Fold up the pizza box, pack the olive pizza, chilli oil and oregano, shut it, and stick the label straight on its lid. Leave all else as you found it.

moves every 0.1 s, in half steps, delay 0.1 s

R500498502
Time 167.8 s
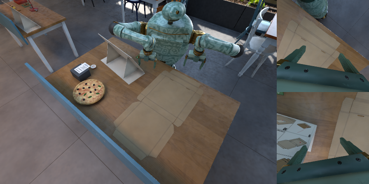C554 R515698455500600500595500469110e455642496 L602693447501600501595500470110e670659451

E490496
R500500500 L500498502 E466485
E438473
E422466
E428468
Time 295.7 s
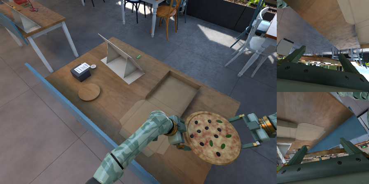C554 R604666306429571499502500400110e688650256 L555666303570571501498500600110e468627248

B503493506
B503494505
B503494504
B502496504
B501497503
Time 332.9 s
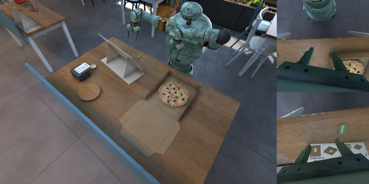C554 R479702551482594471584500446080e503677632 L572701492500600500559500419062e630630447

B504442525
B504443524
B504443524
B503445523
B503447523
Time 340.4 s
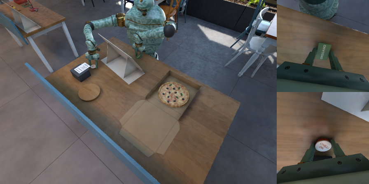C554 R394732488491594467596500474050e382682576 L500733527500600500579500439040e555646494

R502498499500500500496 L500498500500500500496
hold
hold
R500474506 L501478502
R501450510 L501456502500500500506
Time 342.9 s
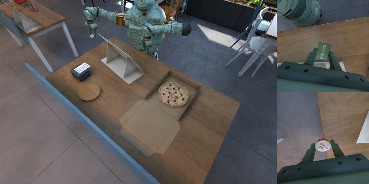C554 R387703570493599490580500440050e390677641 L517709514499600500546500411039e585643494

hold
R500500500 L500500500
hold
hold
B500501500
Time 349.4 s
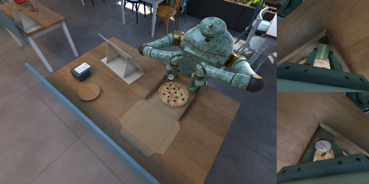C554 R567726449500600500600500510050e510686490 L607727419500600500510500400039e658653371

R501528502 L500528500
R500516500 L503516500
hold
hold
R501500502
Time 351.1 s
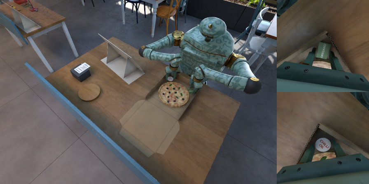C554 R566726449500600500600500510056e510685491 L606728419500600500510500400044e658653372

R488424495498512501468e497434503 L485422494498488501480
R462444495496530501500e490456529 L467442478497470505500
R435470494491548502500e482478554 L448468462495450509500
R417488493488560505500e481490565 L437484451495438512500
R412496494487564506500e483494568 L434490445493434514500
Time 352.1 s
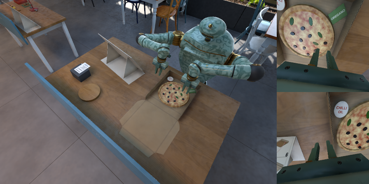C554 R536711445491599488578500437024e505674512 L583712401491599488578500437024e652639380

hold
hold
L501500502
R503500500
L503500503
hold
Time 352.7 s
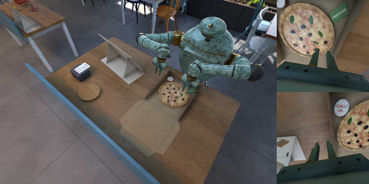C554 R536711445490599488578500437024e505674511 L583712401490599488578500437024e652639379

hold
hold
B500505500
L500500500 B500517499
B501531498
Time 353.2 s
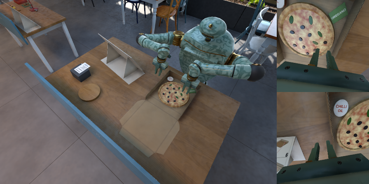C554 R538712444490599487578500437024e507674510 L585712400490599487577499437024e655639377

B501543498
B501547498
B501544498
L500498503 B501534498
B501517499
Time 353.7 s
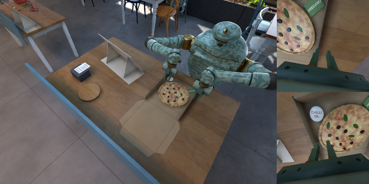C554 R556711429489599488577501437024e524674496 L602712385490599488577500436024e671639363

hold
hold
hold
hold
hold
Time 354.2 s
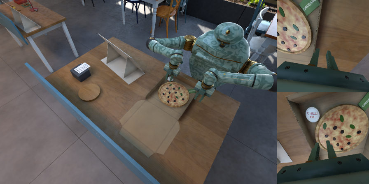C554 R556711429490599488577500437024e525674495 L603712384490599488577500436024e672639362

hold
R457502483 L475502464
R415504464 L448506426
R399506457 L437510412
R399504457 L437508412
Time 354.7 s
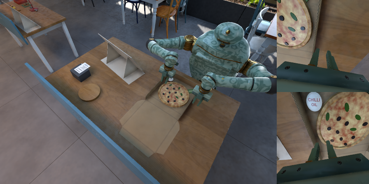C554 R541713422490599488577500437024e525677495 L593713371490599488577500436024e667645360

R400502458 L441506417
R407504463498500501500e504524473 L443510422
R442504478 L452524436
R481500493 L467540457
L477548482
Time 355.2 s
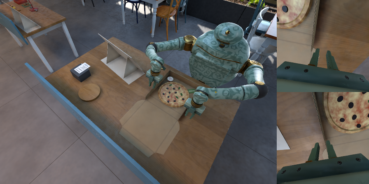C554 R522714415490599488577500436024e526681490 L579719353490599489577500436024e656657361

R493498498 L478550502498500501503
R457502483 L470534517
R425506466 L460514530498500501526
R428520466 L472504544
R448536475 L494500555498500501516
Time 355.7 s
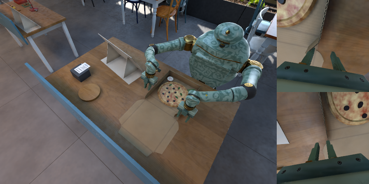C554 R510716409491599488577500436024e527683484 L571727359490599488577500436053e648662366

R477548482498500501500 L519498557
R500552484498500501503 L535500551500500500481
R521538475 L543500545e528470490
R538516468498500501525 L544500537
R551502480 L529498523
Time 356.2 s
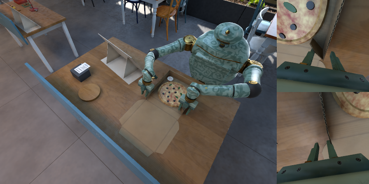C554 R511727403490599488577500436052e529689478 L579727372490599487577500436050e654655364

R555500504500500500517
R551500530
R545500548500500500481
R538500555
R529500551e492504546 L501498502
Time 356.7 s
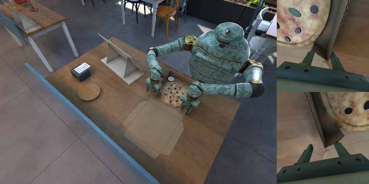C554 R524727411489599487577500436050e527689488 L581727373490599488577500436050e655655363

R517500533
hold
hold
R500498500502500499460 L501498502500500500460
R500498500502500499460 L501498502500500500460
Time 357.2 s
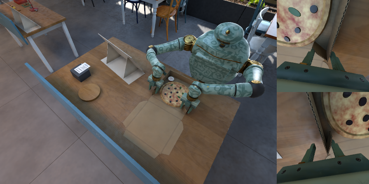C554 R526727415490599488577500436049e526690491 L581727373490599488577500436050e655655363

R498498501500500500464 L500498500500500500460
L500500500500500500485
L500500503
hold
hold
hold
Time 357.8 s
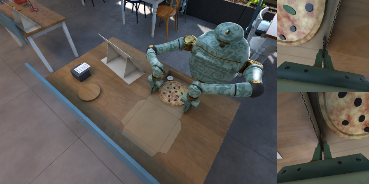C554 R526727415490599488577500436007e526690491 L581727372491599488578500438006e654654363

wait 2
R504500499 L504500502
R520500493 L519500495
R538500486 L537500488
R547500482 L546500483
R546500480 L547500482
R544500481 L546500483
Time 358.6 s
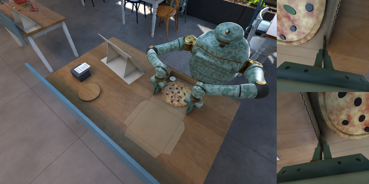C554 R534727412490599488577500436007e527689487 L589727370490599488578500438006e663653359

R544500481 L544500481
R546500483 L544500481
R546500483 L546500483
R543500483 L546500483
R543500483e510504471 L544500481
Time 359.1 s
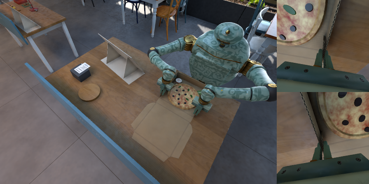C554 R545727407490599488577500436007e528688481 L599727365490599488578500437006e673653355

R543500483 L544500481
R541500484498498501537 L541500484499502498538
R525498489 L526500491
R507498496500500500500 L510498497
R498496501
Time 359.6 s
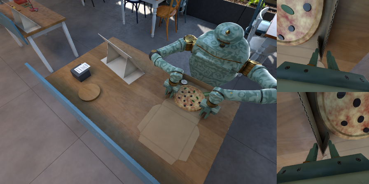C554 R555727402490599488577500437044e531687473 L610727361490599487578500437044e684653352

R498490501 L499490498
R493464495 L495462491
R483440486500500500530 L487438482501500502530
R466446469497500500500 L478446464
R452468452496500498500e512498474 L465468443503500503500
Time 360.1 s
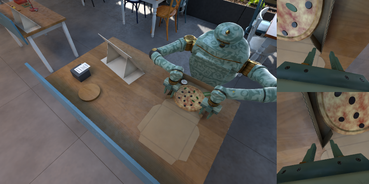C554 R552718400490599487577500436073e531680471 L608718357489599488577501437072e683649354

R439488439496500498500e517512465 L454488426503500503500
R432498434496498498500e522514458 L449498420501500504500
R432506431e528514453 L450508422
R436516433496500501500e533514446 L450516424498500504500
R441530432496502501500 L448530429
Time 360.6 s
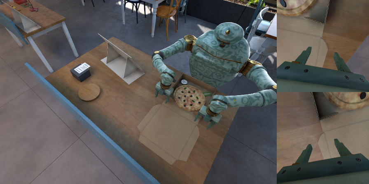C554 R534717383493599485578496437074e539683458 L595717337487599490577504437074e671657354

R446536438 L450538437
R469524463497500503500 L469526463
R491506489
R500498500
hold
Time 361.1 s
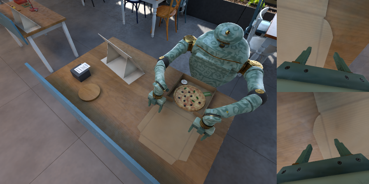C554 R525723373493598484577496437074e545684450 L586723326486598489577504437074e662664356

R501506502 L501506502500500500500
R509526508502496499500 L508528516502498499500
R516548516505494496500 L517548530503496497500
R512548511 L514548523503496497500
R507536505502498499500 L506536510
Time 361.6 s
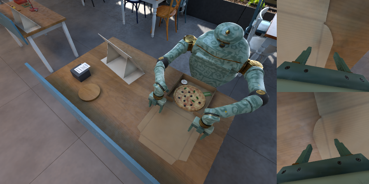C554 R527729374494599485579496439074e544688452 L588729329487599490578504438074e664666355

R504518502 L504518505
hold
R501504502 L501502502502500499500
hold
L501502502
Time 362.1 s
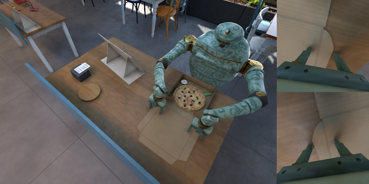C554 R528733375494599486579496439074e544690452 L589734330487599491579505439074e665668354

R503504500 L500502503
R509504495 L494504508
R518504490 L485504513
R521506485 L480506517e481496511
R520506486 L480506517
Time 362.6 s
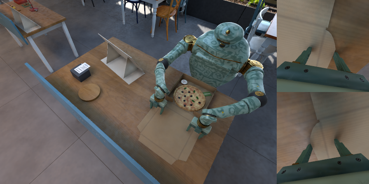C554 R529733374494599486579496439074e545690452 L587734332488599491579504439074e663668355

R521508485
R520508486
hold
hold
R523506484 L479506518
R524504482 L477502519
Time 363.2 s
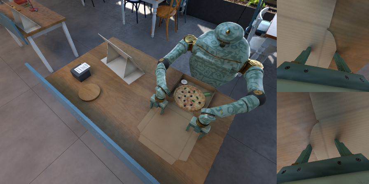C554 R530733373493599487579498439077e546690450 L587733332490599490579502439077e661667356

R526496481499500498500 L475496521501502502500
R526488481500498500500 L475488520500502500500
R527484480501498502500 L477484522499500498500
R529482481503498503500 L476482525499500498500
R531482482 L475482526501502502500
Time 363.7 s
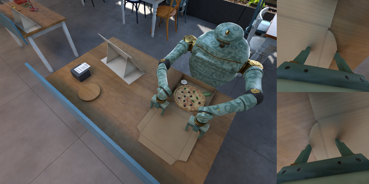C554 R530731372487599492579505438080e548688448 L586732332495599486580495440080e658666358

R528484484495498494504 L478484524505502506504
R508488501488498486500 L499488508510502515500
R487498516483500480500 L521498491514502520500
R481512518488500486500 L524514485510500512500
R488522510 L512522490
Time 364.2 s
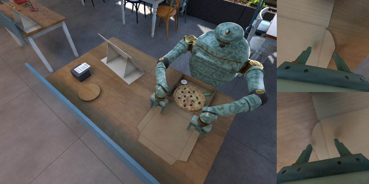C554 R528730375494599486579496439074e544689452 L589731331488599491579504439074e664666355

R498520501 L502520499
R506512498 L497512505
R517504489 L486504514
R526504481 L475502521
R524502482503500503500 L476500518497500497500
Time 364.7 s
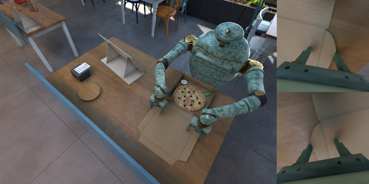C554 R530733373494599486579497439076e546690451 L587733332488599490579503439077e662668356

R523500484504500505500 L478498518496502495500
R524496482504498505500 L478496518496502495500
R524494482503498503500 L477492519497502497500
R526490481500498500500 L475488521
R527484483497498497505 L477486522
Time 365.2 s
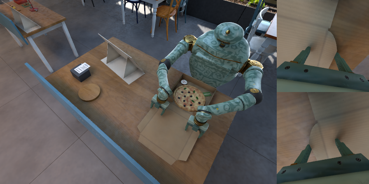C554 R530732373486599493578506438079e548688448 L586732332496599485580494440080e658666358

R529482481 L476484525
R529484481494498492500 L476484525
R529486481491498489500 L478486524508502509504
R526488484490498488500 L481490521509502511500
R523496486 L484498518
